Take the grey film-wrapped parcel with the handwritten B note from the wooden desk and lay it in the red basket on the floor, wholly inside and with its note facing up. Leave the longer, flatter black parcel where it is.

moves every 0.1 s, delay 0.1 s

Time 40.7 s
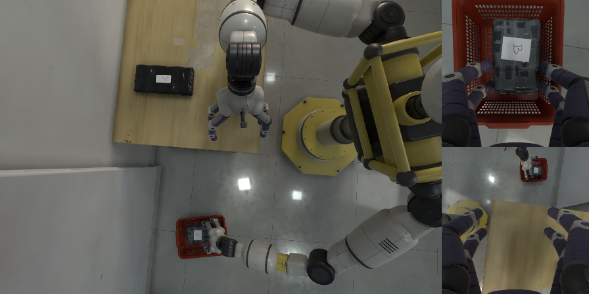C586 R517730284503591459400500493163t529406735i529594735m471594735r471406735e528722412 L480920131460592497492500600117t529573735i529431734m471431734r471573734e619789130

L500506494499500501500
L500514492
L501521491498500502500
L500523492498500502500
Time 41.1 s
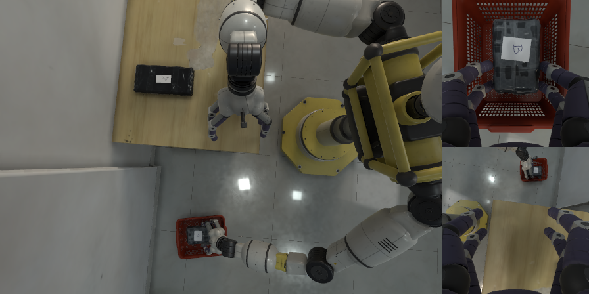C586 R517730284503591460400500493163t529406735i529594735m471594735r471406735e528722412 L480925128460591496492501600117t529573735i529431734m471431734r471573734e617791133

L501522496
L500517498
L500512499
L499507500
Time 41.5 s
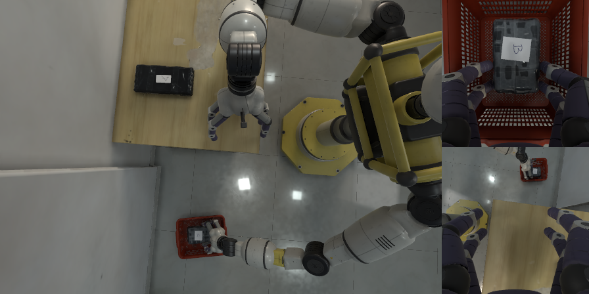C586 R517729284503591460400500493163t529406735i529594735m471594735r471406735e528722412 L480932126459591496492501600117t529573735i529431734m471431734r471573734e615794138

L501506499
L501506499
hold
hold
L501504500t500491499i500515499m500515499r500484499
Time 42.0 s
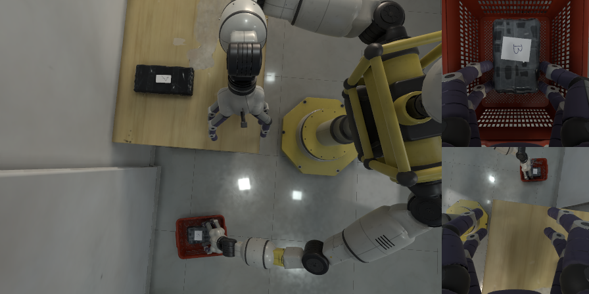C586 R517730284503591459400500493163t529406735i529594735m471594735r471406735e528722412 L480932126459591497492500600117t529573735i529431734m471431734r471573734e615794139

L501502500t500499500i500500501m500500501r500499500
L501501500t500502500i500498500m500498500r500502500
L500500500t500504500i500496500m500496500r500504500
L500496500t500510500i500489499m500489499r500510500
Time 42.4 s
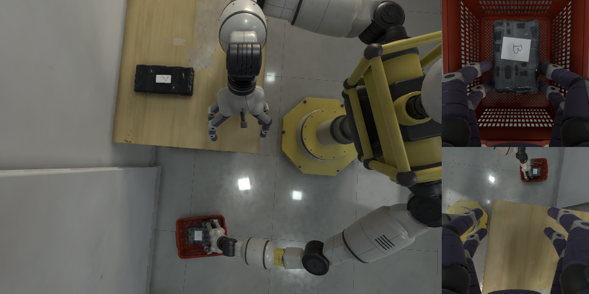C586 R517730284503591459400500493163t529406735i529594735m471594735r471406735e528722412 L480932126459591496492501600122t529575735i529428735m471428735r471575734e615794138

L500489500t500509500i500488500m500488500r500511501
L501480499t500504500i500492500m500492500r500506501
L501472500i500498500r500500501
L502465500m500501500r500497500
